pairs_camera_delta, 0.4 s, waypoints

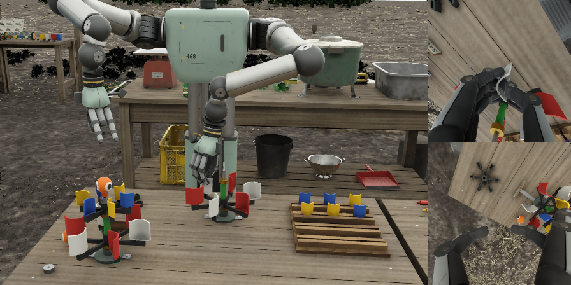R -353 -28 1413, -1 95 32, 52 28 -80, 36, tips 0 -27 129, 23 99 133, 0 26 131, -23 102 129. L -35 120 1550, -18 97 15, 74 4 67, 0, tips 0 7 144, 23 -1 144, 0 -9 147, -23 -1 144. Base. Camera 1550, 1 -95 -31

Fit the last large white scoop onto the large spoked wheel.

R: position x=+0 y=+0 z=+0 thumb thumb_x=+0 thumb_y=-1 thumb_z=+0 index index_x=+0 index_y=+3 index_z=-3 middle middle_x=+0 middle_y=+1 middle_z=-1 ring ring_x=+0 ring_y=-1 ring_z=+1 | L: position x=+7 y=-2 z=+6 rotation rx=+0.0 ry=+5.4 rz=+1.7 thumb thumb_x=+0 thumb_y=-10 thumb_z=-5 index index_x=+0 index_y=+3 index_z=-2 middle middle_x=+0 middle_y=+16 middle_z=-7 ring ring_x=+0 ring_y=+2 ring_z=-1 | base forward=+0 left=+0 turn_left=+0.0
